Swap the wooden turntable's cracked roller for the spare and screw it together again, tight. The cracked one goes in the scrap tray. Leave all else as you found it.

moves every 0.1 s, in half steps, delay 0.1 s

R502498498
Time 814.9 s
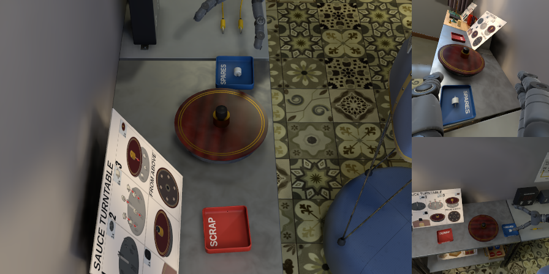C550 R514806611457540419411467531152t500408677i515590678m485590678e599841747

B499505500
B498517500
B497527500
B497528500
B498519500
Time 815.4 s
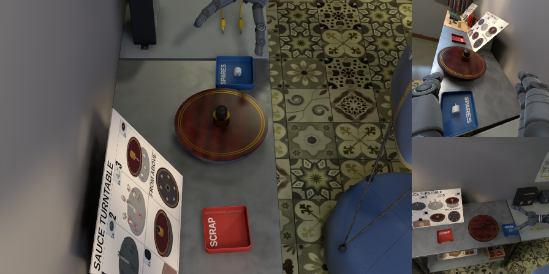C550 R514806601457540419411467531152t500408677i515590678m485590678e598841738

R501498506
hold
hold
hold
hold
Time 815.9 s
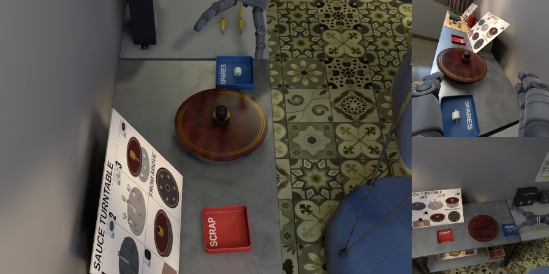C550 R514806600457539419411468531152t500408677i515590678m485590678e599841736

hold
hold
hold
hold
R502494496502500500500t500501500i500499500m500499500
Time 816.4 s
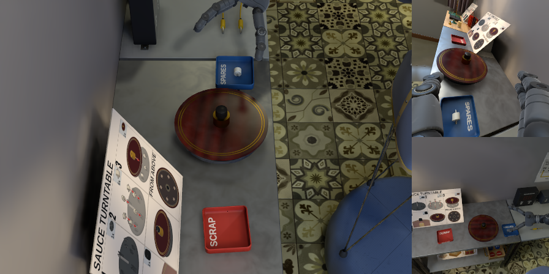C550 R514806600457540419411468531152t500408677i515590678m485590678e599841736

R501476492508498501500t500509500i500491500m500491500e467486488
R500456488516496500500t500512500i500488500m500488500e434460482
R497458475522494499500t500511500i500489500m500489500
R497472461526494499500t500509499i500490499m500490499
R497484457526494499500t500507500i500489500m500489500
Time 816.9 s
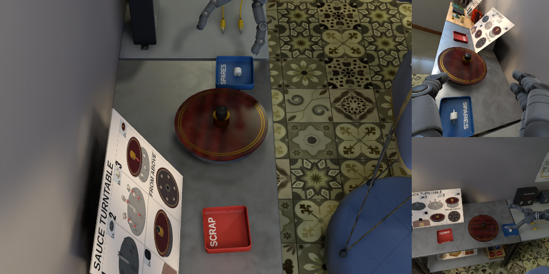C550 R513799595460551424410463523131t500422677i515576679m485576679e581829730

R497490463526492499500t500506500i500489500m500489500
R498492469526492499500t500506500i500490500m500490500e437428474
R498492468526492499500t500507500i500496500m500496500e448410483
R498492466524492499500t500507500i500496500m500496500e459394489
R497494461525490497500t500498500i500499500m500499500e463392489
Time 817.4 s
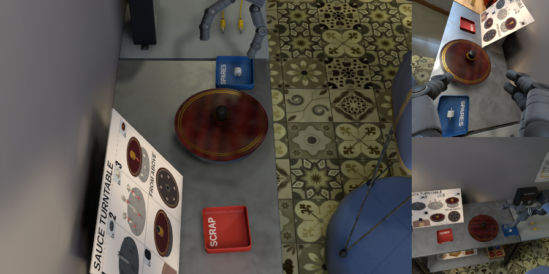C550 R512798587466568435408460507109t500432677i515564678m485564678e564806723

R497494459525490497500t500506501i500490500m500490500e462388481
R497494459525490497500t500503500i500499500m500499500e463388473
R498492455525490497500t500505500i500497500m500497500e464388467
R496494453525488497500t500501499i500504500m500504500e465388455
R496498451527488495500e465386445
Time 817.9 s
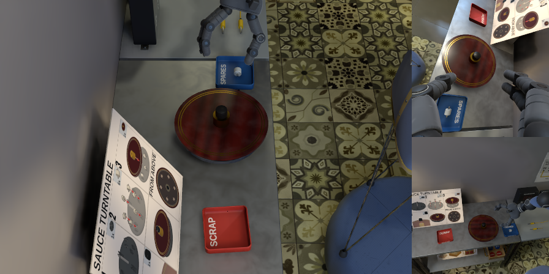C550 R511798576474582449408463488101t500436677i515560678m485560678e553775713

R495494447529486496500e464378431
R495494443531484496500e468370419
R495496441533482492500e472366406
R493496441534482490500e477364392
R493498445534480490500e487368383
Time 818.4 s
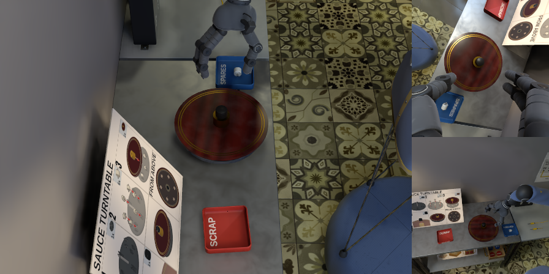C550 R509798561486595472409476465103t500436677i515562678m485562678e544739688

R494500451534480490500e493378376
R496508451530482490500e497400379
R496518453525484491500e498424389
R498532471521486493500e501444411
R500536488515490494500e504460436
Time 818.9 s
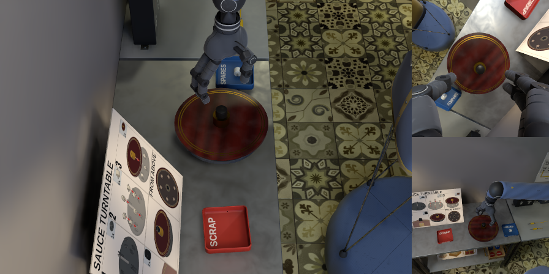C550 R508803551498600496415496447103t500436677i515562678m485562678e544713658

R502524498508494497500e504480468
Re501496490
R502498498500500500500
hold
R502500496t500506500i500497500m500497500
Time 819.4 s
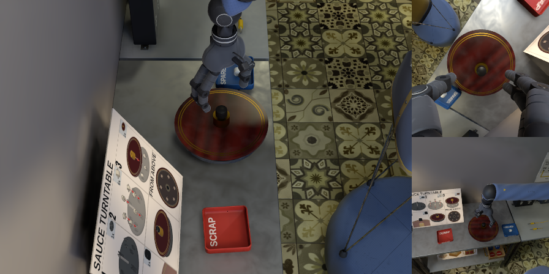C550 R508806551500600500417500445103t500436677i515562678m485562678e545710653

R502506496t500513500i500489500m500489500e500498498
R502510498i500489500m500489500e504490497
R502512498i500489500m500489500e506488497
R500514498t500504500i500488500m500488500e504490497
R500512498t500503500i500488500m500488500e504492497
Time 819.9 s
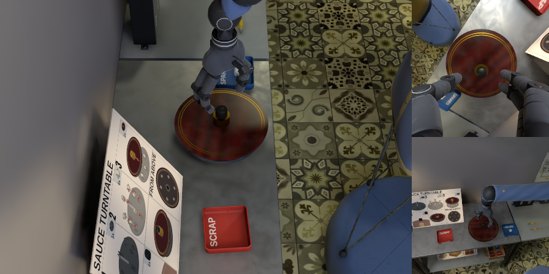C550 R508810550500600500417500444077t500449677i515549678m485549678e546707652

R502512498t500510500i500488500m500488500e504492497
R502512498t500511500i500489500m500489500e506492497
R502512500t500512500i500495500m500495500e505490495
R502512498t500501500e505492495
R500512498t500508498i500492498m500492498e505492495
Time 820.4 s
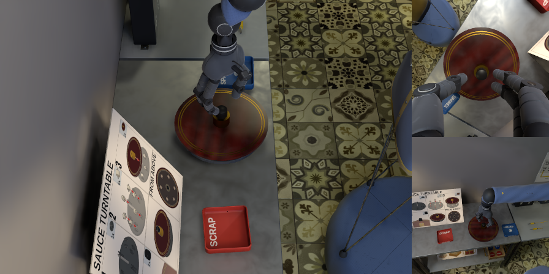C550 R508814551500600500417500445052t500461677i515536678m485536678e548704651

R500514498t500504500i500498500m500498500e505492493
R502514498t500508499i500495499m500495499e503492494
R502514498t500500501i500502501m500502501e499500496
R502512498
R502512498
